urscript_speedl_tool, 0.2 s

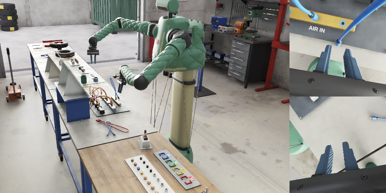R -482 771 2700, 2 94 -33, -100 0 -8, 21. L -209 967 2449, -20 96 -21, -42 11 90, 26. Base. Camera 1866, 1 38 92, 100 -2 0

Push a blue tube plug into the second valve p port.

speedl(in_tool([-0.006, 0.001, -0.001, 0.00, 0.00, 0.00]), a=5) # right
rq_move(206) # right
speedl(in_tool([-0.001, 0.004, -0.001, 0.00, 0.00, 0.00]), a=5) # left
rq_move(195) # left
set_base([0.000, 0.000, 0.00])
